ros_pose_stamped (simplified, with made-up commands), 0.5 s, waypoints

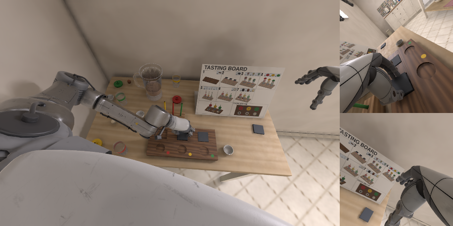R 613 -344 331, 0 0 -100, 98 19 0, 104, tips 9 -10 133, 25 112 135, 6 113 135, -11 113 131. L 412 60 44, 11 -6 -99, -32 94 -9, 39, tips 14 -25 133, 25 -78 135, 8 -82 135, -11 -47 60. Base. Head 21 58. Camera 120 23 727, 49 19 -85, 35 -94 0
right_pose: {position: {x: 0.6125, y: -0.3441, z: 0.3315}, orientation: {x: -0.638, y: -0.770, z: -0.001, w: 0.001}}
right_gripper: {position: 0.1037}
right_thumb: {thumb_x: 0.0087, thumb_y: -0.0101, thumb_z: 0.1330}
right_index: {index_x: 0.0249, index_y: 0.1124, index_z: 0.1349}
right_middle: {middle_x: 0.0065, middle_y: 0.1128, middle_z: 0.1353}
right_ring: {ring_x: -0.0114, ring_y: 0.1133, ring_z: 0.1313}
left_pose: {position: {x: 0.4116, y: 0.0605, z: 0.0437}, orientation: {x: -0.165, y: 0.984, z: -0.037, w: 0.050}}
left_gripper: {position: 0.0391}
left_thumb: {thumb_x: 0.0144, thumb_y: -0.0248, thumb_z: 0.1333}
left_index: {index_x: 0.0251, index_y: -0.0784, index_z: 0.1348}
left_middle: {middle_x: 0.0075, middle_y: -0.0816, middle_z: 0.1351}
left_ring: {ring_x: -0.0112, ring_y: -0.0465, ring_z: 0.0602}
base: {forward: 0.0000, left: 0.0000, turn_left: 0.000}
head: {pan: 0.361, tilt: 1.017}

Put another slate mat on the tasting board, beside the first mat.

right_pose: {position: {x: 0.6116, y: -0.3439, z: 0.3321}, orientation: {x: -0.638, y: -0.770, z: -0.001, w: 0.000}}
right_thumb: {thumb_x: 0.0088, thumb_y: -0.0099, thumb_z: 0.1331}
right_index: {index_x: 0.0249, index_y: 0.1122, index_z: 0.1349}
right_middle: {middle_x: 0.0065, middle_y: 0.1127, middle_z: 0.1354}
right_ring: {ring_x: -0.0114, ring_y: 0.1130, ring_z: 0.1314}
left_pose: {position: {x: 0.4080, y: 0.0624, z: 0.0418}, orientation: {x: -0.165, y: 0.986, z: -0.016, w: 0.023}}
left_gripper: {position: 0.0244}
left_thumb: {thumb_x: 0.0162, thumb_y: -0.0540, thumb_z: 0.1235}
left_index: {index_x: 0.0244, index_y: -0.0661, index_z: 0.1326}
left_middle: {middle_x: 0.0067, middle_y: -0.0671, middle_z: 0.1306}
left_ring: {ring_x: -0.0112, ring_y: -0.0465, ring_z: 0.0601}
base: {forward: 0.0002, left: -0.0001, turn_left: 0.000}
head: {pan: 0.359, tilt: 1.015}
